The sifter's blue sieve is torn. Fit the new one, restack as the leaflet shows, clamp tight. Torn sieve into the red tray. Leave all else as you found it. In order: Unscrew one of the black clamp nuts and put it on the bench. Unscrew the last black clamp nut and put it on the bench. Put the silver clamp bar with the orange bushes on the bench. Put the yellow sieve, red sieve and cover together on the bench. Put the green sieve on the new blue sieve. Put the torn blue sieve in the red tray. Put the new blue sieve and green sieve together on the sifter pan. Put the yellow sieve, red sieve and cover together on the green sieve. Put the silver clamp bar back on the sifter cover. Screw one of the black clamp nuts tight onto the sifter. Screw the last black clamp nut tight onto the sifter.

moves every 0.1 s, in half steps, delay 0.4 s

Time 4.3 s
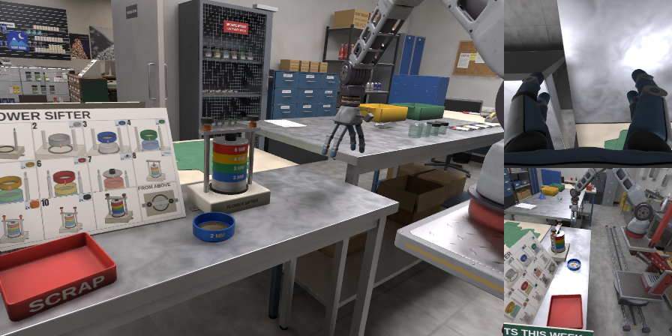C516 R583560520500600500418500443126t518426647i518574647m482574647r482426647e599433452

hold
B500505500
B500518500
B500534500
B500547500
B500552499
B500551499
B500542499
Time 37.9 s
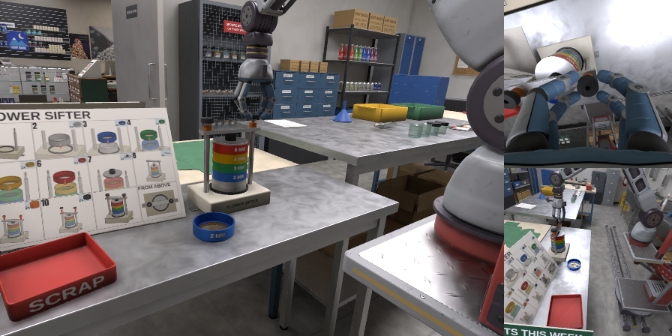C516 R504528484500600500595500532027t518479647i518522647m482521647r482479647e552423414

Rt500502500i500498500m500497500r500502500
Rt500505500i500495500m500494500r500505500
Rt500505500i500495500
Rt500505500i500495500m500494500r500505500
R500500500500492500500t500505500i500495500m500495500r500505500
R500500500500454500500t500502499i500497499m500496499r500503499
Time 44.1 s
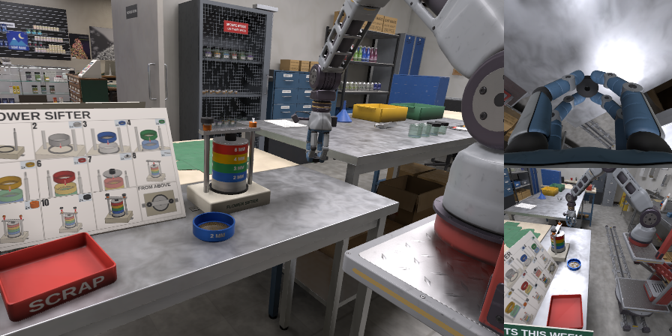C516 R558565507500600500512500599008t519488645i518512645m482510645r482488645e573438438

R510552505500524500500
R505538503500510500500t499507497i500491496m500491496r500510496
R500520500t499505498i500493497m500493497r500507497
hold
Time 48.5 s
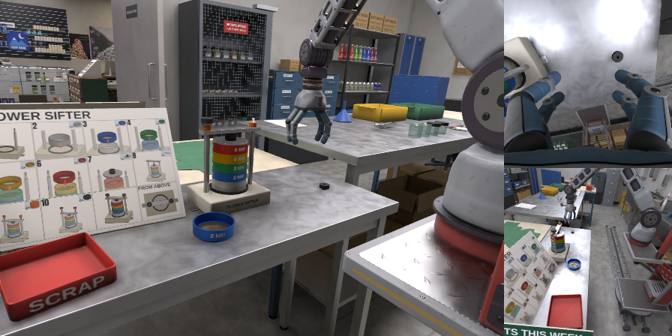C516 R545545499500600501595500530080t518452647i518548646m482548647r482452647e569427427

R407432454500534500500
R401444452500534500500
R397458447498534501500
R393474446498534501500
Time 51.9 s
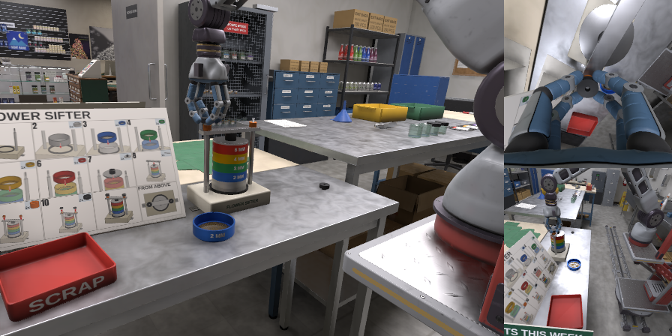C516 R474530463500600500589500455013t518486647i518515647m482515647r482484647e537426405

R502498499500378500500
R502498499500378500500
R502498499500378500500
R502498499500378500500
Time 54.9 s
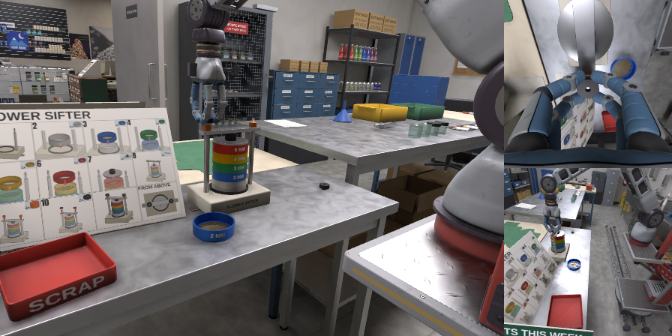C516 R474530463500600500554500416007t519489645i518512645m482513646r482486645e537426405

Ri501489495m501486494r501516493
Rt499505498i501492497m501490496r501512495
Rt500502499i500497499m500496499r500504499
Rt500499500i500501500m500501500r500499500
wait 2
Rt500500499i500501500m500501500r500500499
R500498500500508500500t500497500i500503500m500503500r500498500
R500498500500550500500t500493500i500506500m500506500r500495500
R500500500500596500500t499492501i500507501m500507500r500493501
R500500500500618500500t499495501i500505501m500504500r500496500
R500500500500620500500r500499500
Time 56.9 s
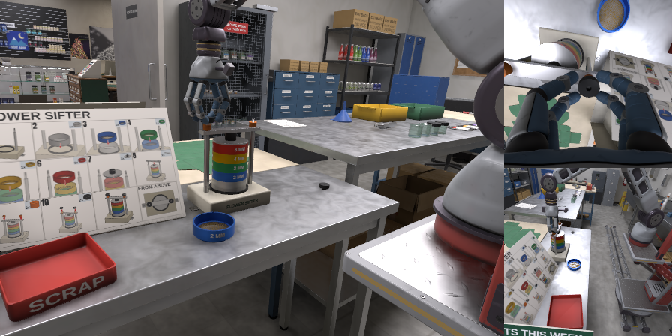C516 R474529463500600500422500438026t518479647i518520646m482521646r482479646e537425405

R500500500500622500500
R500500500501620502500
R500500500501620502500
R500500500500622500500
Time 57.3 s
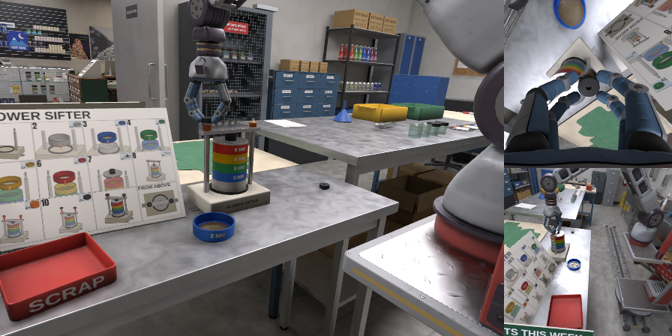C516 R474529463500600500402500522026t518479647i518520646m482521646r482479646e537426405

R500500500500622500500
R500500500500622500500
R500500500500622500500
R500500500500622500500
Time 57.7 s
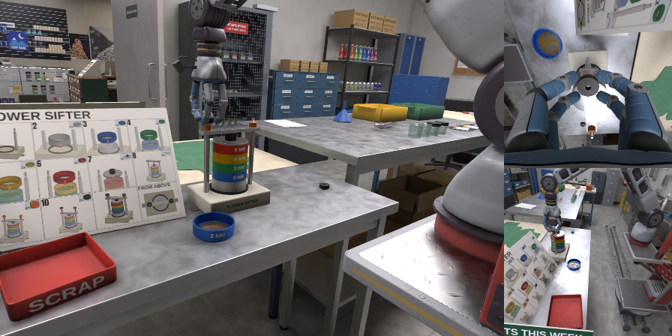C516 R474529463500600500456500590026t518479647i518520646m482521646r482479646e537425405

R500500500500622500500
R500500500500622500500
R500500500500620500500
R500500500500620500500
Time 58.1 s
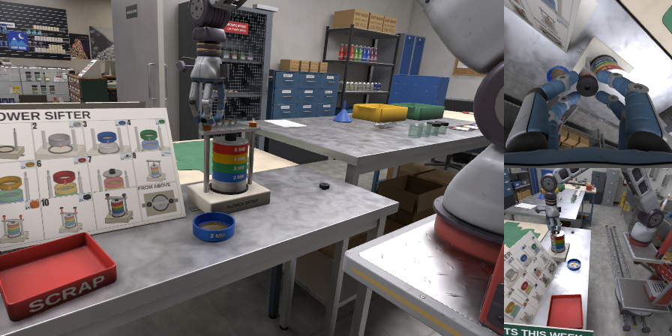C516 R474529463500600500543500590026t518479647i518520646m482521646r482479646e537426405

R500500500500622500500
R500500500500614500500
R500500500500572500500
R500500500500528500500
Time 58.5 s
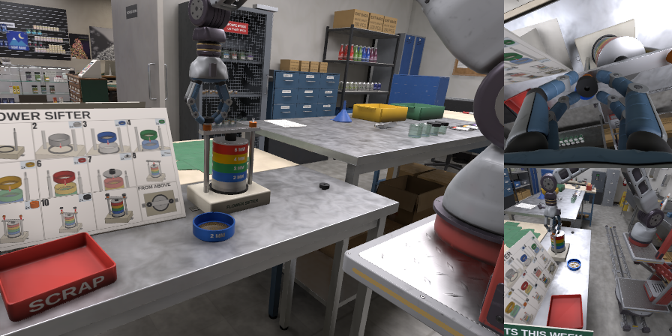C516 R474529463500600500597500523026t518479647i518520646m482521646r482479646e537426405

hold
hold
hold
hold
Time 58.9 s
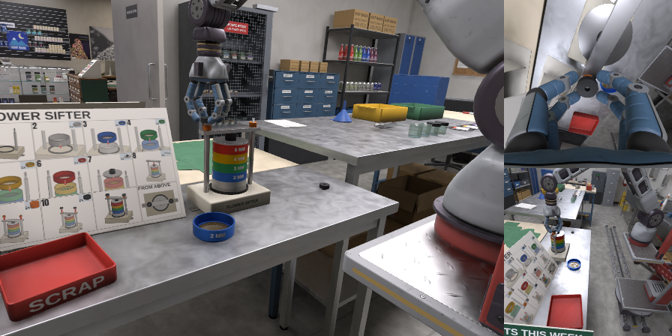C516 R474529463500600500588500453026t518479647i518520646m482521646r482479646e537425405

hold
R500502500
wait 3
Rt500503500i500497500m500497500r500503500
Rt500505500i500496500m500496500r500504500
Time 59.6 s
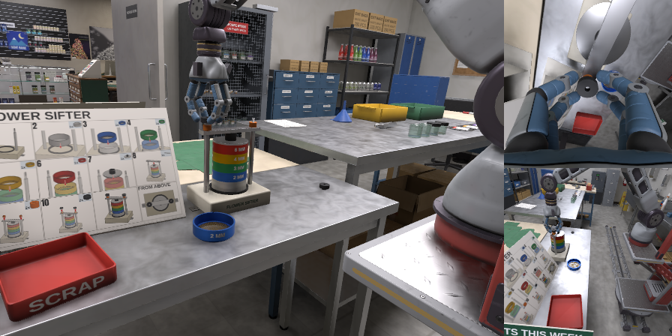C516 R474529463500600500586500449026t518479647i518520646m482521646r482479646e537426405

R500500500500498500500i500496500m500496500r500504500
R500500500500490500500t500505500i500496500m500496500r500504500
R500500500500450500500t500505500i500496500m500496500r500505500
R500500500500406500500i500496500m500496500r500505500
R500500500500384500500t500501500i500498500m500498500r500503499
R500500500500378500500t500504498i500493497m500493497r500510496
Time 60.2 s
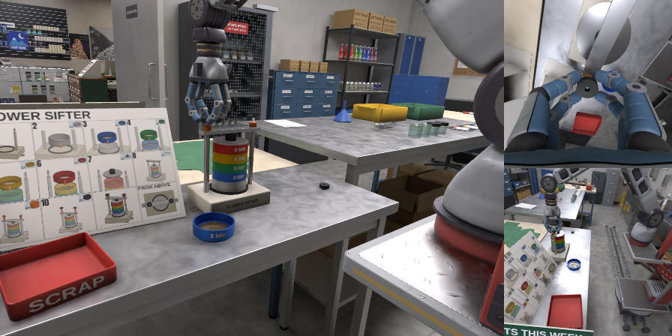C516 R474529463500600500586500449018t518483647i518517646m482518646r482482646e537426405

R500500500500378500500t500508496i500487494m500487494r500516493
R502500499500378500500t500510495i500486493m500485493r500518492
R502498499500378500500t500510496i500487495m500486494r500517493
R502498499500378500500m500487495
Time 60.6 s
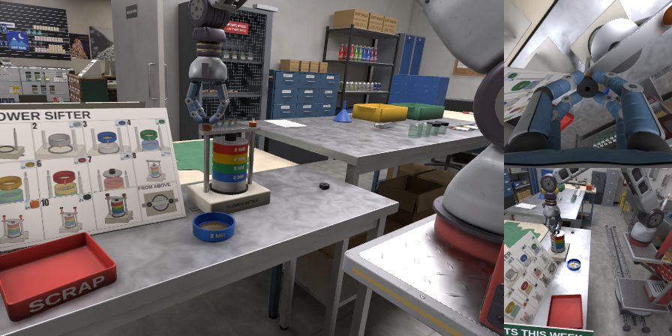C516 R474529463500600500600500504011t518487647i518514647m482515647r482483647e537426405

R502498499500378500500i500487495m500487495r500515494
R502498499500378500500
R502498499500378500500
R502498499500378500500
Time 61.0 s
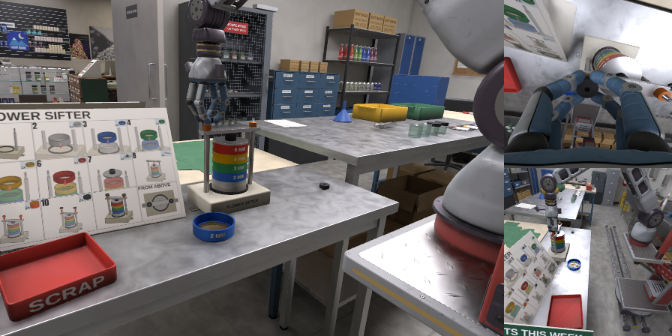C516 R474530463500600500559500581006t519489645i518511645m482512645r482487646e537426405

R502498499500378500500
R502498499500378500500
R502498501500378500500
R502498501500378500500
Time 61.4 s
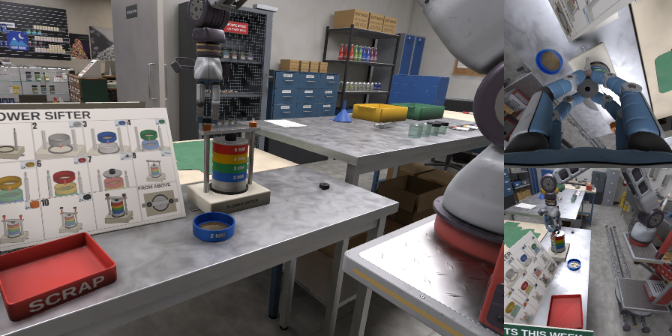C516 R474530463500600500485500599005t520490645i518511645m482511645r482488645e537426405

R502498501500378500500
R502498501502378499500
R502498501502378499500
R502498501499378498500
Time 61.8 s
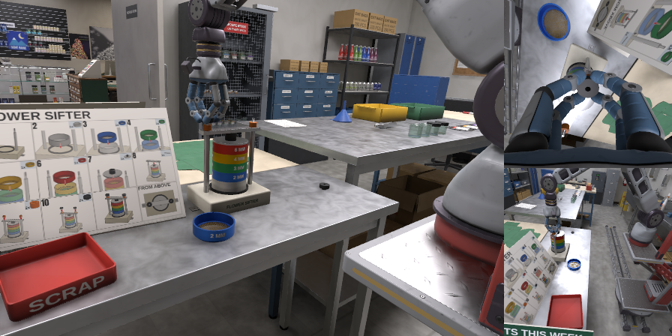C516 R474530463500600500408500540005t520490645i518512645m482512645r482488645e537426405

R502498501499378498500
R502498501500378500500
R502498501500378500500
R502498501500378500500
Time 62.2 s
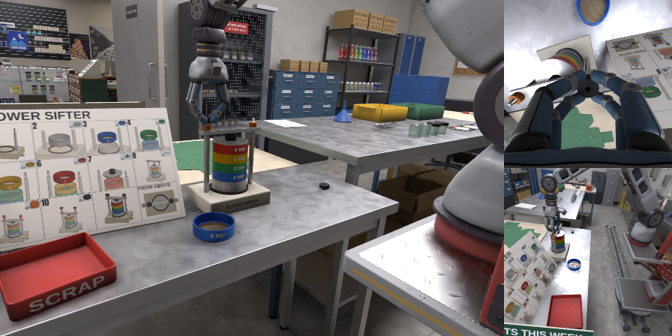C516 R474529463499600500407500463005t520491645i518512645m482512645r482488645e537425405

R502498501502378499500
R502498501502386499500
R502498501500428500500
R502498501500474500500
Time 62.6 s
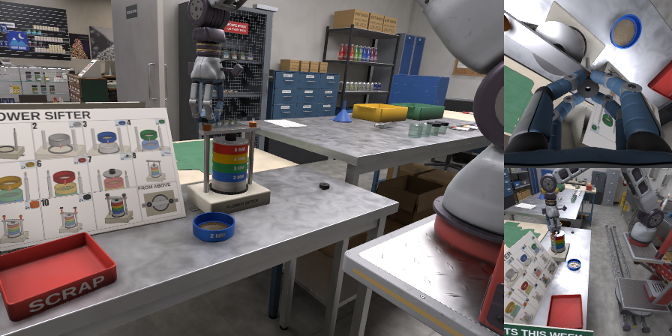C516 R474529463500600499481499402005t520491645i518511645m482512645r482488645e537426405

R502498501500496500500
hold
hold
R500500500500500500500
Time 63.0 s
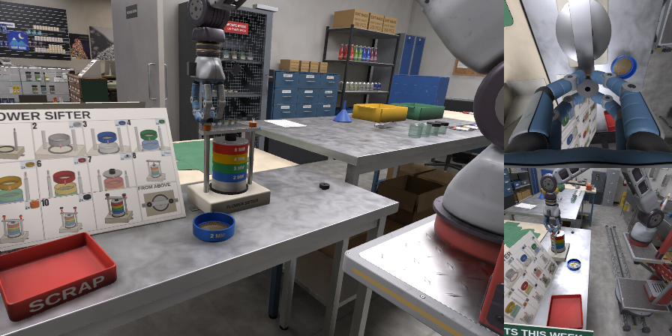C516 R474529463500600500553500415005t520490645i518511645m482512645r482488646e537426405

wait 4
R502498501500502500500t499505498i500491496m500491496r500510496
Rt499497500i500500499m500500499r500501499
Rt499490501i500508501m500508501r500493501
R501498502500502500500t499490501i500510501m500509501r500492501
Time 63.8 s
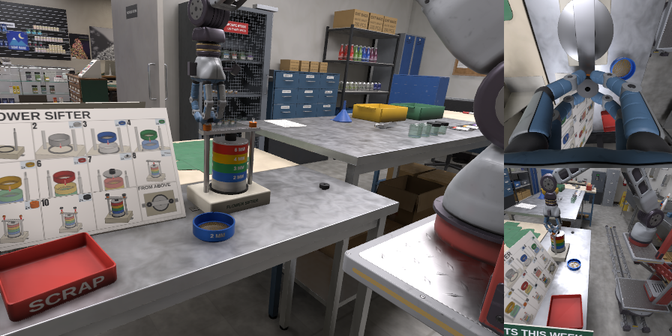C516 R474529463500600500556500417005t520490645i518511645m482512645r482488646e537426405

R501498502500510500500t499490501i500510501m500509501r500492501
R500500500500550500500t499496501i500506501r500494501
R500500500500594500500t500499500i500501500m500502500r500498500
R500500500500616500500t500501500
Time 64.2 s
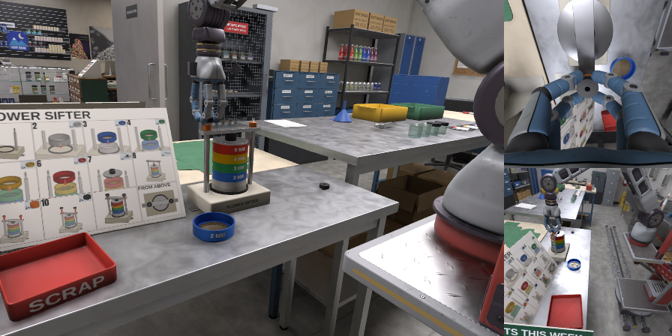C516 R474529463500600500555500416015t519484646i518515646m482515646r482484646e537426405

R500500500500622500500i500499500m500499500r500501500
R500500500500622500500r500501500
R500500500500622500500
R500500500500622500500
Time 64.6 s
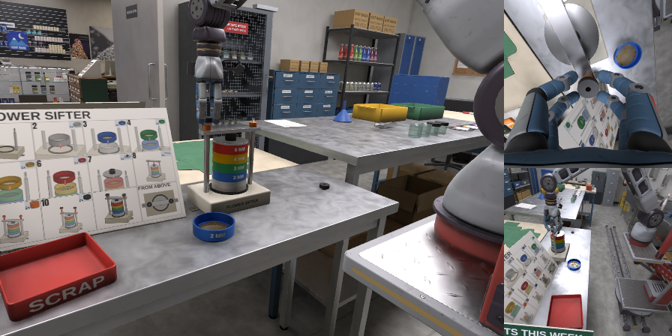C516 R474529463500600500511500401028t518478647i518522647m482522646r482478647e537426405

R500500500500622500500
R500500500500622500500
R500500500500622500500
R500500500500622500500
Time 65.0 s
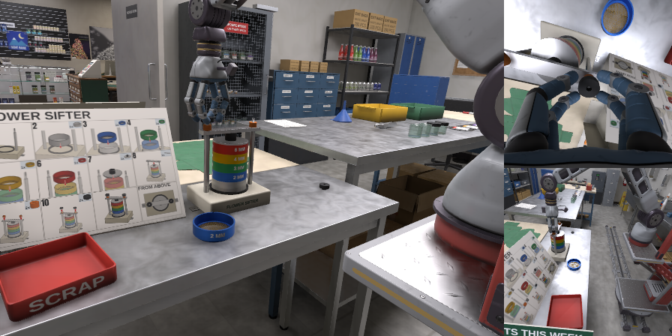C516 R474529463500600500429500429026t518479647i518521647m482521646r482479647e537425405

R500500500500620500500
R500500500500620500500
R500500500500622500500
R500500500500622500500
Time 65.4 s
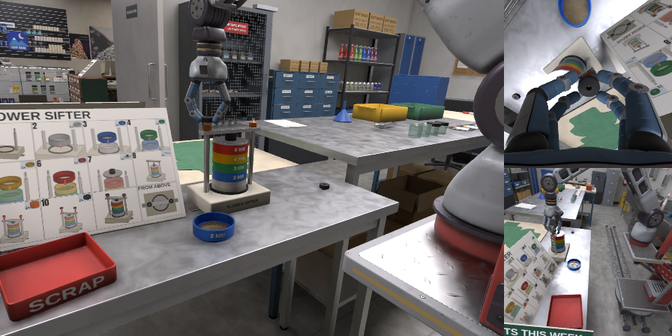C516 R474529463500600500401500511026t518479647i518521647m482521646r482479647e537425405

R500500500500622500500
R500500500500622500500
R500500500501622502500
R500500500501622502500
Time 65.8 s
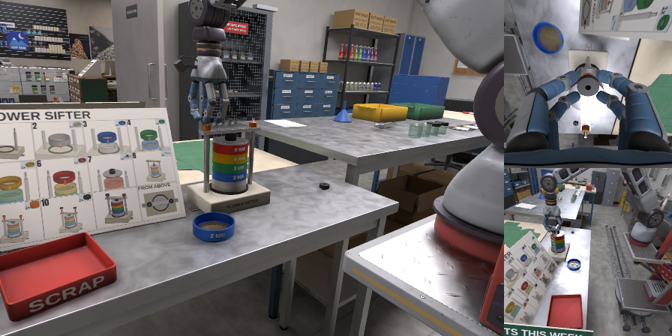C516 R474529463500600500446500584026t518479647i518521647m482521646r482479647e537426405

R500500500500622500500
R500502500500622500500
R500500500500620500500
R500500500500620500500
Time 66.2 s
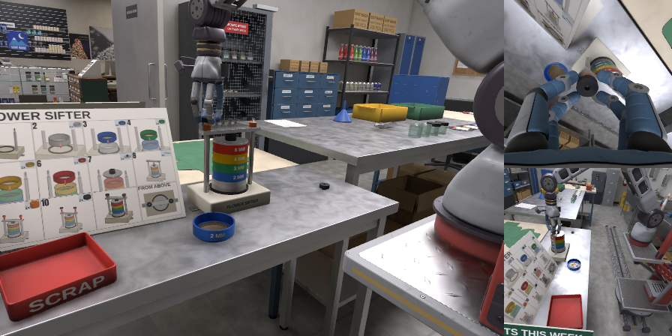C516 R474529463500600500533500595026t518479647i518521647m482521646r482479647e537425405

R500500500500622500500
R499500498500622500500
R499500498500614500500
R500500500500572500500
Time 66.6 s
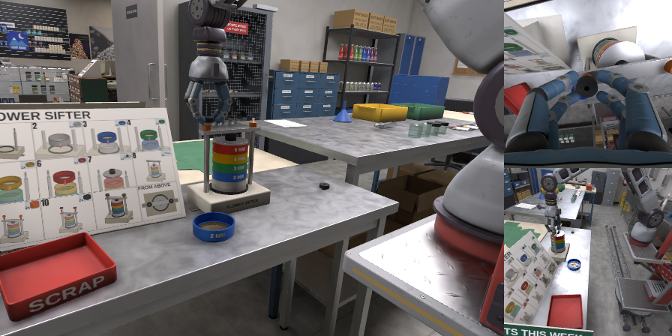C516 R474529463500600500594500534026t518479647i518521647m482521646r482479647e537425405

R500500500500526500500
R500500500500504500500
hold
Rt500502500i500498500m500499500r500502500
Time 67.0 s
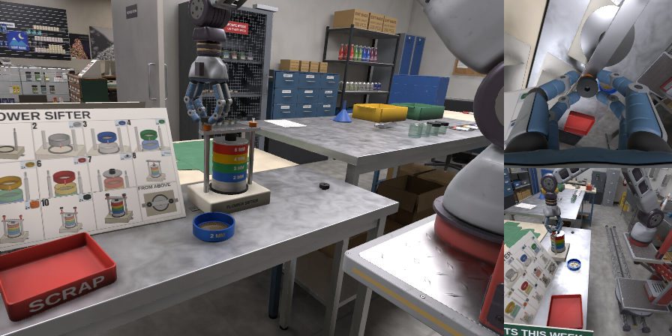C516 R474529463500600500588500453026t518479647i518521647m482521646r482479647e537425405

Rt500505500i500495500m500496500r500505500
Rt500505500r500505500
Rt500505500i500495500m500496500r500505500
R500500500500490500500t500505500i500495500m500496500r500503500
R500500500500450500500m500496500r500501500
R500500500500406500500t500501500i500497500m500495500
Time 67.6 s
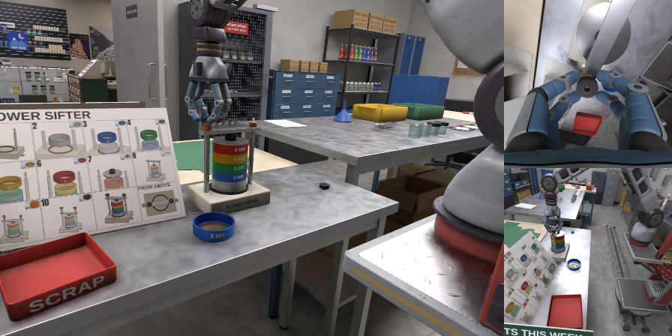C516 R474529463500600500586500449023t518481647i518519647m482520646r482480647e537425405

R500500500500384500500t500504498i500495498m500495498r500508497
R500500500500378500500t500508496i500489495m500490495r500515494
R500500500500378500500t500511495i500485493m500485493r500519492
R502498499500378500500m500486494
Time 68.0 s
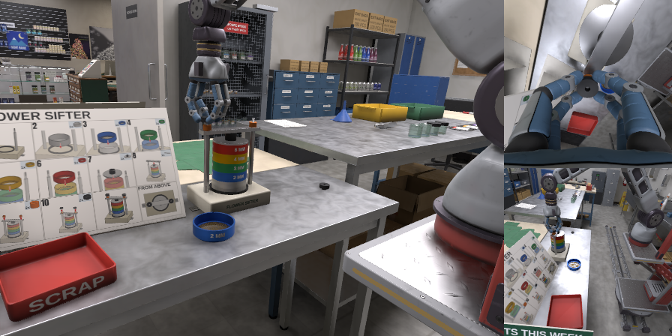C516 R474529463500600500593500463011t519487647i518514647m482516646r482483647e537425405

R502498499500378500500t499509496
R502498499500378500500
R502498499500378500500
R502498499500378500500
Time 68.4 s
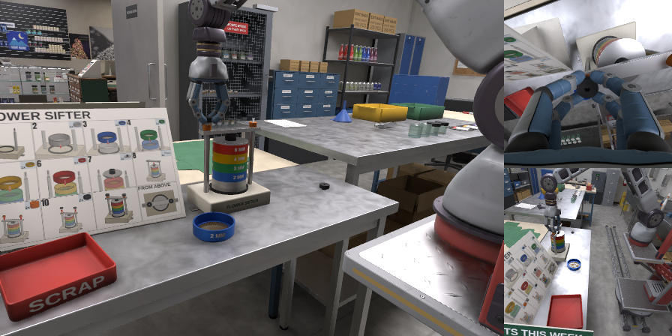C516 R474529463500600500588500547006t519489646i518511645m482513645r482486646e537426405

R502498499500378500500
R502498499502378499500
R504498499502378499500
R504498499500378500500
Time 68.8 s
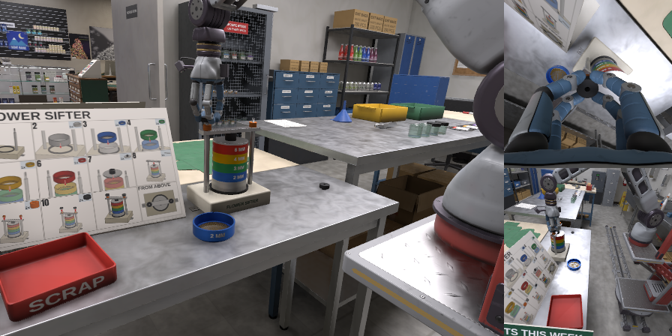C516 R474529463500600500519500598005t519490645i518511645m482513645r482487646e537426405

R502498501499378498500
R502498501499378498500
R502498501500378500500
R502498501500378500500
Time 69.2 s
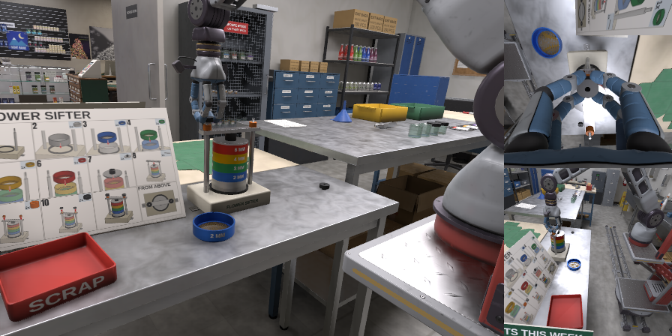C516 R474529463500600500435499576005t519490645i518511645m482513645r482487646e537425405

R502498501500378500500
R502498501500378500500
R502498501500378500500
R502498501502378499500
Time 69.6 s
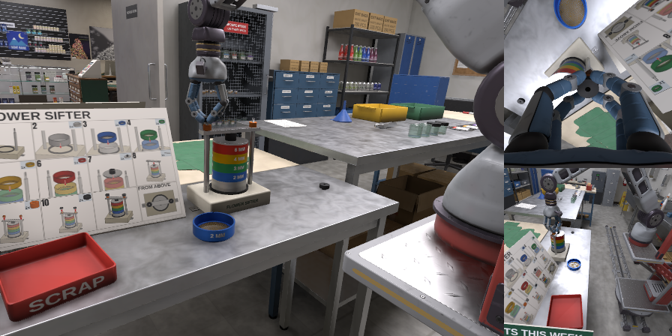C516 R474529463500600500400500496005t519490645i518511645m482513646r482487646e537426405

R501498502502378499500
R501498502500378500500
R501498502500378500500
R501498502500386500500
